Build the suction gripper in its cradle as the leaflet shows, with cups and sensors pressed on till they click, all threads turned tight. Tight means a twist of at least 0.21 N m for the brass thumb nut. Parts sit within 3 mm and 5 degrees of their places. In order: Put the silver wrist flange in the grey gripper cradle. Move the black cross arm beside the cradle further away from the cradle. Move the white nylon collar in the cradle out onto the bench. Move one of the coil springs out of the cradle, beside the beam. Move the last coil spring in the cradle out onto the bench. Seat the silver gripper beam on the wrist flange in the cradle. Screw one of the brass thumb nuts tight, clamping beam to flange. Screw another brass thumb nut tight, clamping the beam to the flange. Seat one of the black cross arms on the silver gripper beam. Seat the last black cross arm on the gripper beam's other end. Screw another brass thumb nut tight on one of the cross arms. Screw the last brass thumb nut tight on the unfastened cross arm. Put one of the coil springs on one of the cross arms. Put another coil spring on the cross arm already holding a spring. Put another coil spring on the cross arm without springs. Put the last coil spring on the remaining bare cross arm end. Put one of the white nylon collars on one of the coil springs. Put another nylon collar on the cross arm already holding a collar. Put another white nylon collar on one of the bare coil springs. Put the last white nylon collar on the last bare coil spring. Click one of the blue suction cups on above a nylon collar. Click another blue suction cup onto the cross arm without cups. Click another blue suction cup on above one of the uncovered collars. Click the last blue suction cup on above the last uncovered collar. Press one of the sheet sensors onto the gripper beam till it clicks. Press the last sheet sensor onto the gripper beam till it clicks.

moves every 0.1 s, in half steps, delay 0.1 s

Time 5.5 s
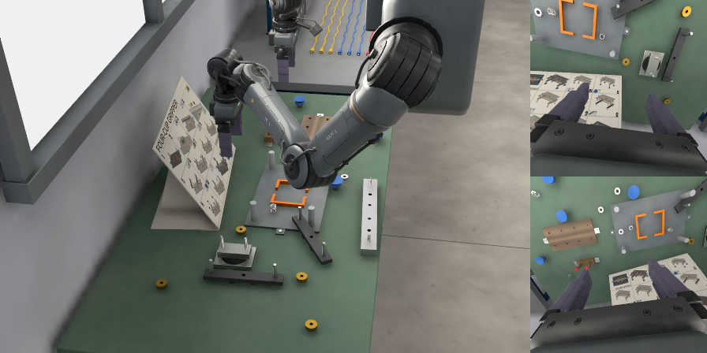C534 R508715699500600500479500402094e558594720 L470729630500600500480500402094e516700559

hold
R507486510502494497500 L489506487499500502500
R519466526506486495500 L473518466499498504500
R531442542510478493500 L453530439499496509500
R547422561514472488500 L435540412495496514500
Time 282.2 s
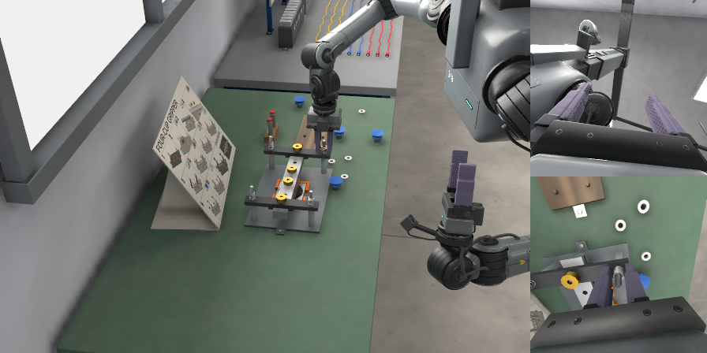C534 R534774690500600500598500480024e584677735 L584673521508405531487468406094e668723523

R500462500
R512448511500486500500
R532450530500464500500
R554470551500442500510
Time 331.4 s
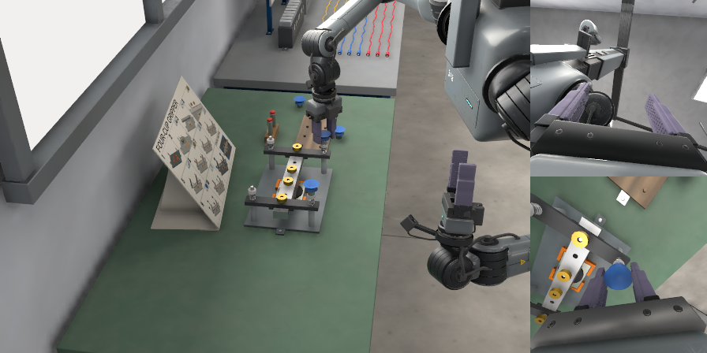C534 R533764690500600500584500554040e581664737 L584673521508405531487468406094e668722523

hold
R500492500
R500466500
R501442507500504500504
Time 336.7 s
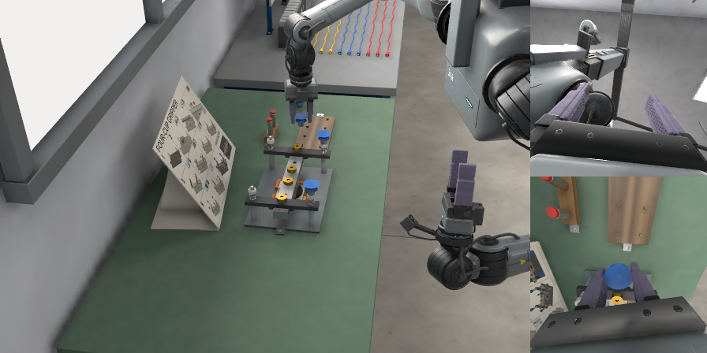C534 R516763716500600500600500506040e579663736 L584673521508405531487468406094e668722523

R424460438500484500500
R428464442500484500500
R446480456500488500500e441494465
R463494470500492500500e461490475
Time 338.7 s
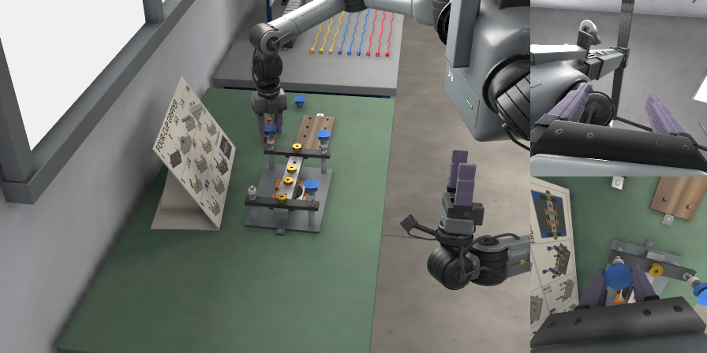C534 R494763698500600500597500523040e557665723 L584673521508405531487468406094e668722523

R501508502
R501516502
R500520500
R501522502
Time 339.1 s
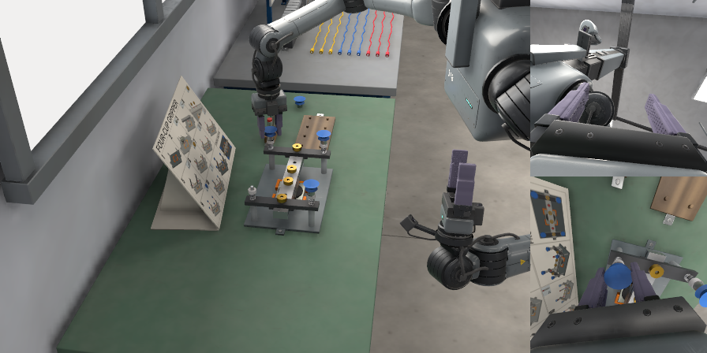C534 R494764698500600499597500523040e557666723 L584673521508405531487468406094e668722523

R501516502
R501510502
R501502502
R501498502
R501496502
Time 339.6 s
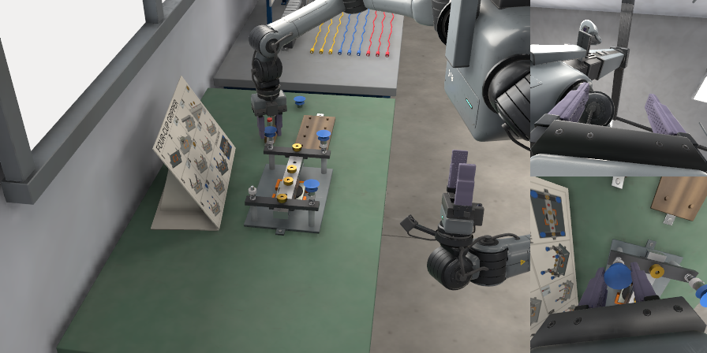C534 R494764698500600500597500523040e557666723 L584673521508405531487468406094e668723523

hold
hold
hold
R500500500
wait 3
R500500500500500500510
hold
hold
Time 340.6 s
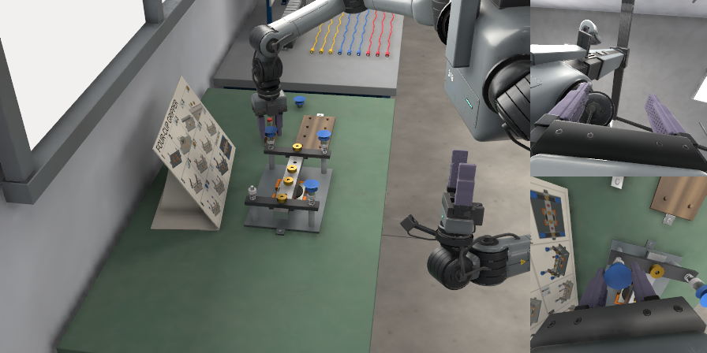C534 R494764698500600500597500522040e557666723 L584673521508405531487468406094e668722523

hold
hold
hold
R500490500
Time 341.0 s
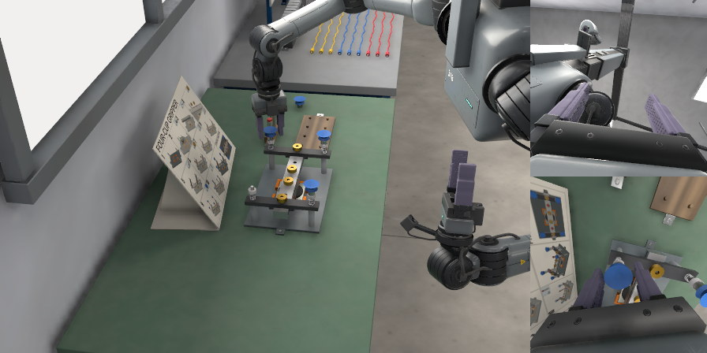C534 R494764698500600500597500522050e557666723 L584673521508405531487468406094e668722523

R502464496500498500500
R512452477500492500500
R532470438500480500500
R546494404500470500500
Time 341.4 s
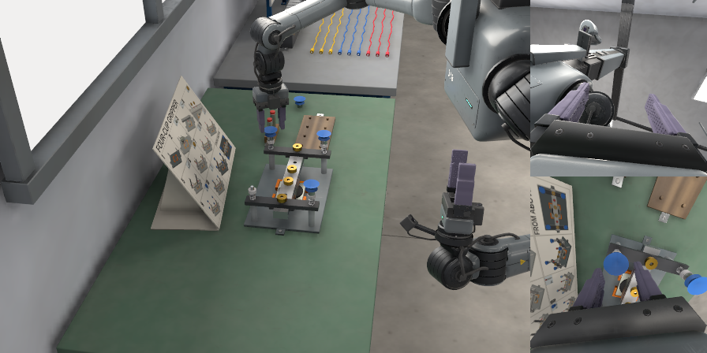C534 R496756695499600500596501527050e558664724 L584673521508405531487468406094e668722523

R553506390500466500500
R551508392500466500500e477508480
R551512397499466498500e462492469
R544518411499470498500e465496469
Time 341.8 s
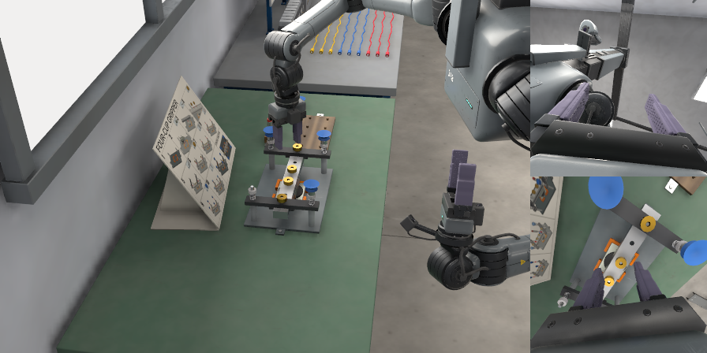C534 R508758671499600500586500551050e555665722 L584673521508405531487468406094e668723523

R529526441500480500500e474510474
R518528468500490500500
R507514489
R500504497
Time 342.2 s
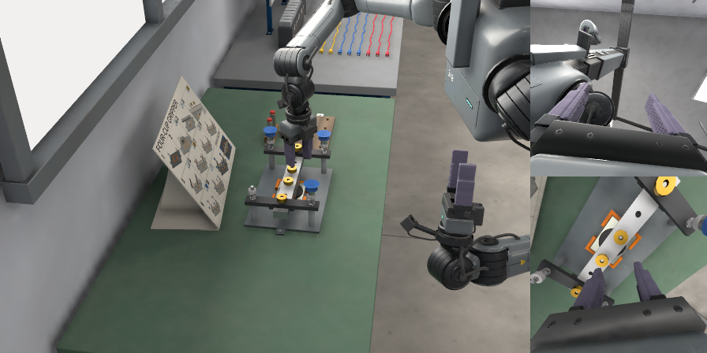C534 R514763659500600500578500562050e549666717 L584673521508405531487468406094e668722523

hold
R500500500
B502499500
B512497500
B526493500
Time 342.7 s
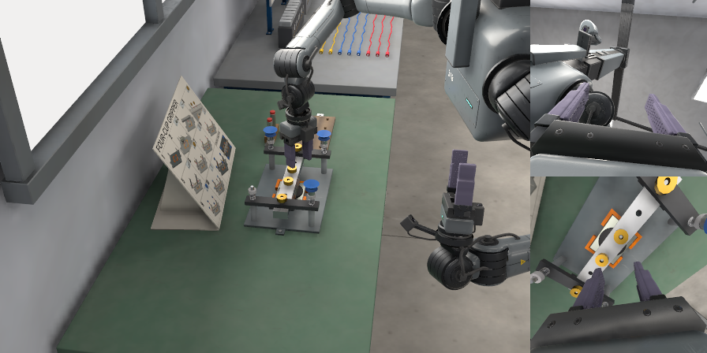C534 R514763659500600500579500562050e549666717 L584673521508405531487468406094e668722523

B539490501
B548487501
B553486500
B552486500
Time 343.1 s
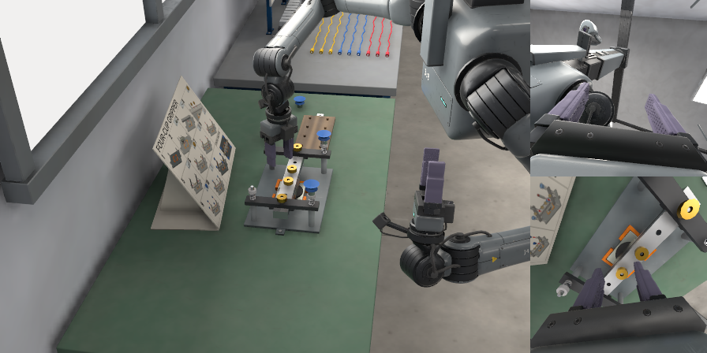C534 R497763662500600500578500562050e533666720 L568673524508405531487468406094e652722527

B546487501
B537490501
B524494500
B509498500
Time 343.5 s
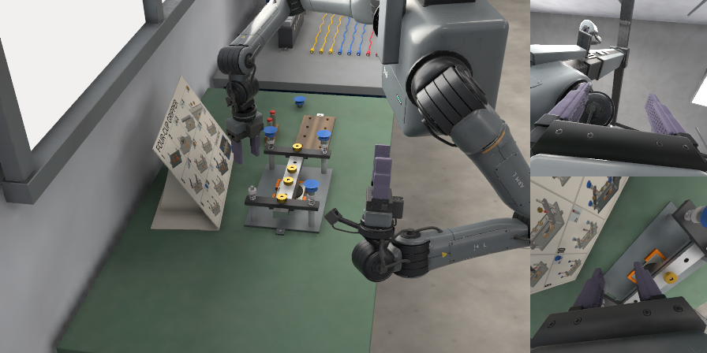C534 R475763666500600500578500562050e511666724 L547673528508405531487468406094e631722531

hold
hold
hold
hold
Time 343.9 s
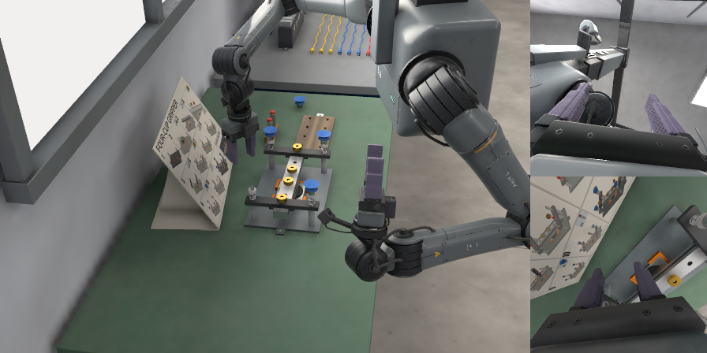C534 R474763666500600500578500562050e509666724 L545673529508405531487468406094e629722531

hold
hold
R501470504500500500504
R504442515500498500500e511460517
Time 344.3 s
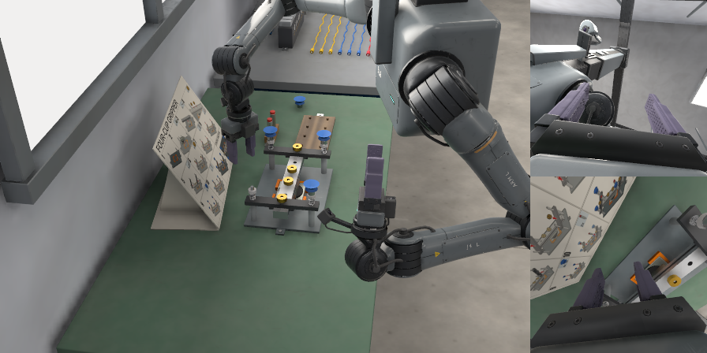C534 R474763667500600500578500562050e509666724 L545673529508405531487468406094e629722531

R517442550500494500500e536450538
R532458587500492500500
R539484610500490500500
R543508617500490497500
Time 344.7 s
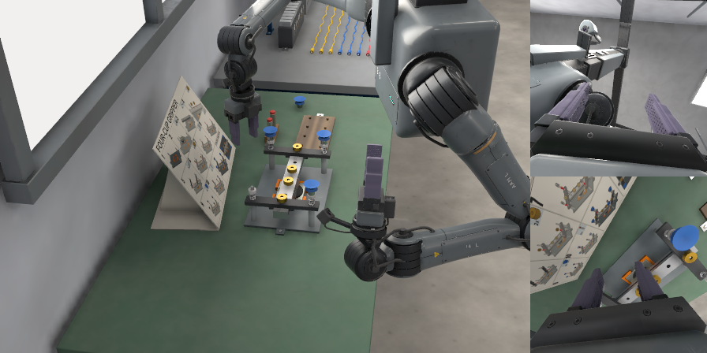C534 R477751677499600500576501565054e518658733 L545673529508405531487468406094e629723531

R543518617500490497500
R541522616500488500500
R541524616500488500500
R540526617500490500500
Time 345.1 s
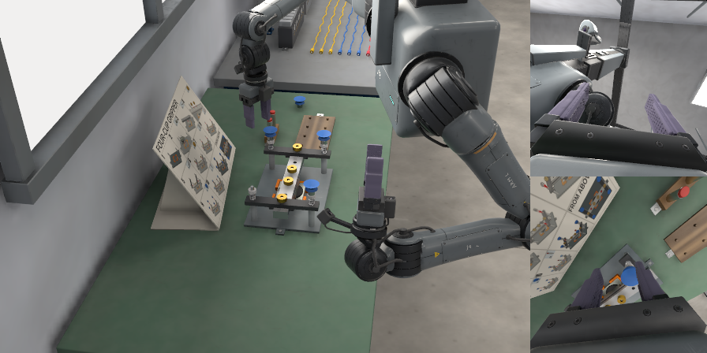C534 R487754704500600500570500571054e541659745 L545673529508405531487468406094e629723531

R540528617501490502500
R541528616501488502500
R541530616500488500500
R540532617500490500500
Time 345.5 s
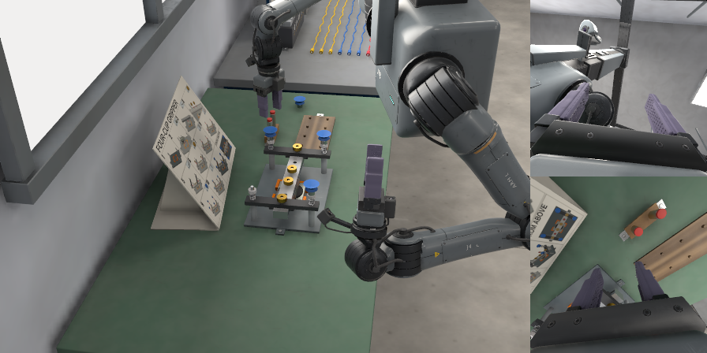C534 R496761730500600500564500577054e559659749 L545673529508405531487468406094e629723531

R538530615501490502500
R540530614503490500500
R540534614502488499500
R540534614500488500500
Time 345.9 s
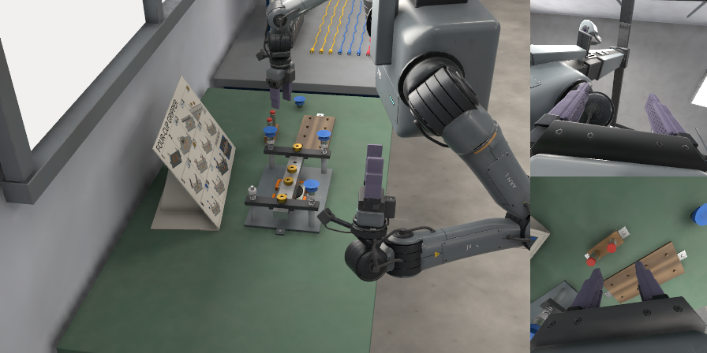C534 R505768756500600500557500582054e566658750 L545673529508405531487468406094e629723531

R540534614501490502500
R542536613501490502500
R538538608500490500500
R534538601500490500500
